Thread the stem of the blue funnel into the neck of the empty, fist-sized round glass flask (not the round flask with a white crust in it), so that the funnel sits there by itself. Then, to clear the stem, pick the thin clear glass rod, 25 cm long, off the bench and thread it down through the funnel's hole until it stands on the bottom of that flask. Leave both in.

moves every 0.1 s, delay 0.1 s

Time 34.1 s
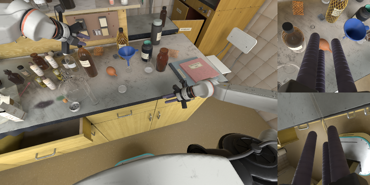C555 R538654348438575522564533569026e643568272 L429577391520564574593463506028e370516259

R499501500496504503500
R498501500494506504500
R498502500492507506500
R498503499491508507500
R497503499490508507500
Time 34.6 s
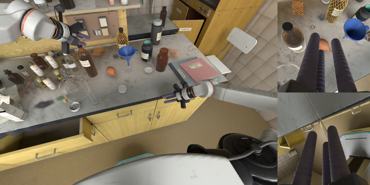C555 R537655349434572520567546558026e643569273 L429577391520564574593463506028e370516258

R497503500491508507500
R497503500492507506500
R497502500493506505500
R497501500495505504500
R498501499497503502500
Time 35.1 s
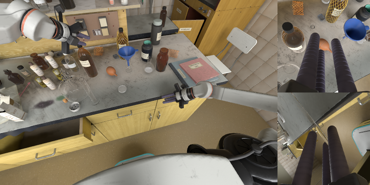C555 R536657349428567518568562540026e643570275 L429577391520564574593463506028e370516258

hold
hold
R499498499500500500483
hold
R500499499
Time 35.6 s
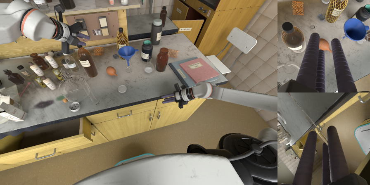C555 R535657349428567518568563537017e643570275 L429577391520564574593463506028e370516258

hold
hold
hold
R499495499
R499489499
R499480499498502501500e501493497 Le500501502
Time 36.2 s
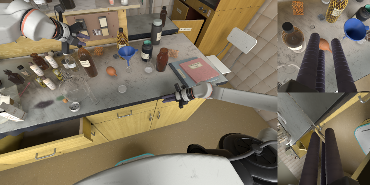C555 R535657349428567518568563537013e643570275 L429577391520564574593463506028e370516258

R498471500495503501500
R497462501492505502500
R495454502490507503500
R494450502488508503500
R494448504486509503500
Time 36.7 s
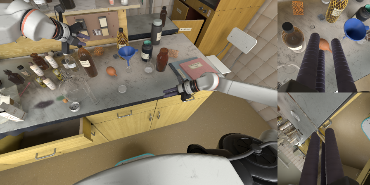C555 R534637351427567516569570521013e644566270 L429577391520564574593463506028e369516259

R494447504485510504500
R494447503486510504500
R494447503486510504500e498498507
R494447503485510504500
R494448503485509504500
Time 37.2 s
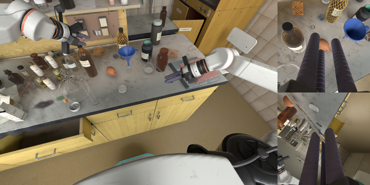C555 R532610353426566512565575490013e643566271 L429577391520564574593463506028e369516259

R494447504486509504500
R494448504486510504500
R493448504486510504500
R493448504486510504500
R491451506486510504500
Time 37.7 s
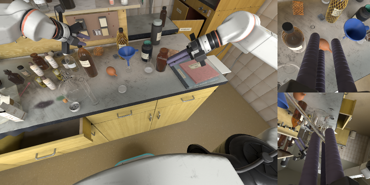C555 R529582355423563508555572458013e641567280 L429577391520564574593463506028e369516258

R486458511486510504500
R481466518486510503500e481503544
R474476525486510503500e476505547
R468484531486510503500e472504547
R465488534487510503500e469501545
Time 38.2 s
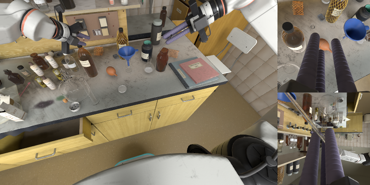C555 R520561364421561506540559430013e633568301 L429577391520564574593463506028e369516258

R464490535487510503500e467501542
R464490535487511503500
R464491536487511503500
R463492537487511503500
R464491537487511503500
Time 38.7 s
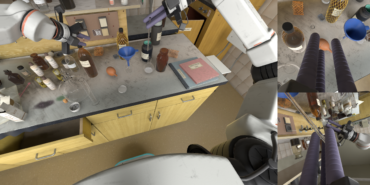C556 R501556385419558504522538410013e614568323 L429577390520564574593463506028e370516258

R464491537487511503500
R465491537488511503500
R465492536488511503500
R467495534488510503500
R473500528491509503500
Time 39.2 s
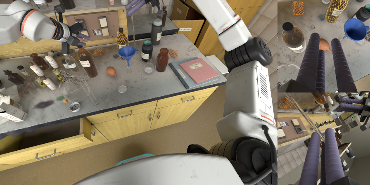C556 R481551405417555505502513401013e592563337 L429577390520564574593463506028e370516258

R481507521493507502500
R490513513496504501500
R496517507499502501500
R500514502500502501500
R501509499
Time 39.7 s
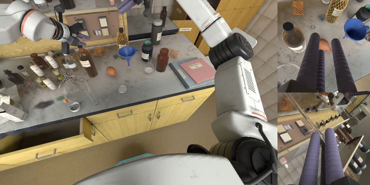C556 R471556416416554507492500400013e581563342 L429577390520564574593463506028e370516258

R501504498
hold
hold
hold
R500499499
hold
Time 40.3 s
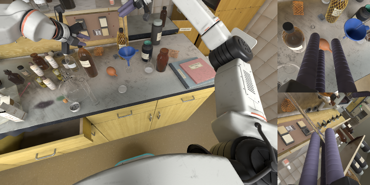C556 R471559416416553508491500400013e582565341 L429577390520564574593463506028e370516258

R500501498
R500505498
R500510499
R501516499
R501521498
R501524498e501517500
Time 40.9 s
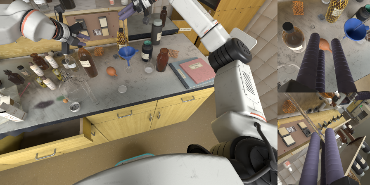C556 R471564417416553508491500400013e583568341 L429577390520564574593463506028e370516258

R501523499
R500520499
R500517498
R500518498
R501517499
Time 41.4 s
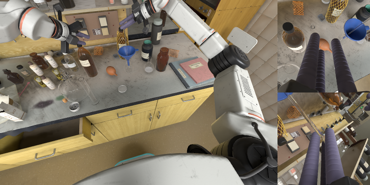C556 R471575416416553508491500400013e585574340 L429576390520564574593463506028e370515257

R501516499
R500516498
R500517498
R501516499500500501500
R501517499
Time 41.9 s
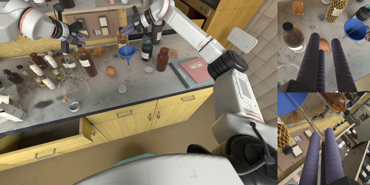C556 R471585416416553508491500400013e587579339 L429576390520564574593463506028e370515257

R500517499
R500518498
R500517498
R500514499
R500511499
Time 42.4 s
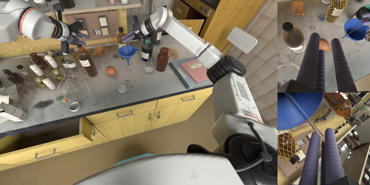C556 R472596417415552507491500400013e588584338 L429576390520564574593463506028e370515257

R501507499
R501503498
R500501498
hold
R500499499
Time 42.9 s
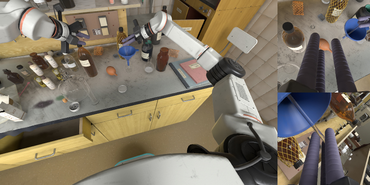C556 R472600416415552507491500400013e588586338 L429576390520564574593463506028e370515257

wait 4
R501498498
hold
hold
R500499499
R500500499
R500502499
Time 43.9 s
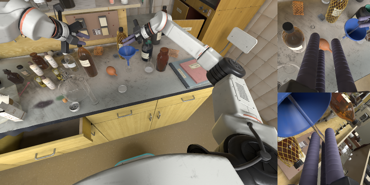C556 R472599417415552507491500400013e589585338 L429576390520564574593463506028e370515257

R500504498
R500504498
R500504499
hold
R500499499
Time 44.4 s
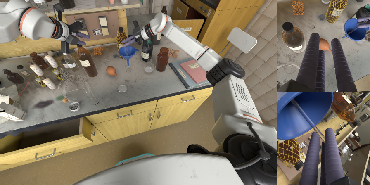C555 R472601417415552507491500400013e589586338 L429576390520564574593463506028e370516258

hold
hold
hold
hold
hold
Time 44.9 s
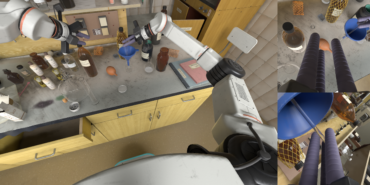C556 R472601416415552507491500400013e589586338 L429576390520564574593463506028e370515257

R500499499500500500517
hold
hold
hold
R501498498
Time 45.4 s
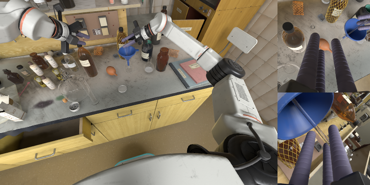C556 R472601416415552507491500400030e589586338 L429576390520564574593463506028e370515257

R503497498
R506495498
R511492498
R516489498
R522485497
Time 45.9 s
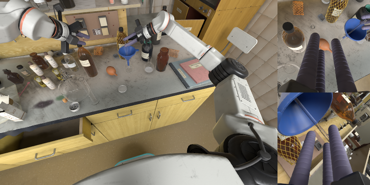C556 R476598416415552508491500400030e591585337 L429576390520564574593463506028e370515257

R528482496
R532479496
R534478496
R531479496
R526482496
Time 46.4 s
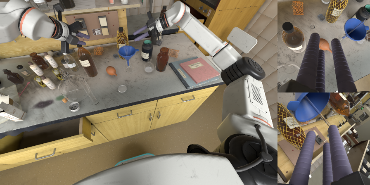C556 R492588415415552508491500400030e600581333 L429576390520564574593463506028e370515257

R518487497
R510492498
R504497499
R501499498
R500499498
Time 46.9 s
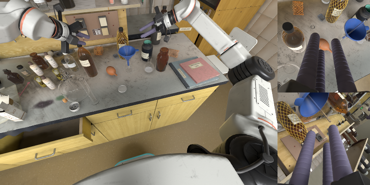C556 R499584414415552507491500400030e605578330 L429576390520564574593463506028e370516258

hold
hold
hold
hold
hold
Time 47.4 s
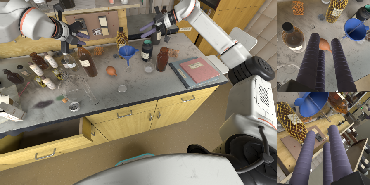C556 R500584414415552507491500400030e605578330 L429576390520564574593463506028e370515258

hold
hold
hold
hold
hold
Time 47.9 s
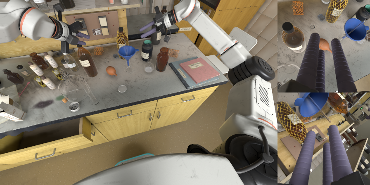C556 R500584414415552507491500400030e605578330 L429576390520564574593463506028e370515258

done
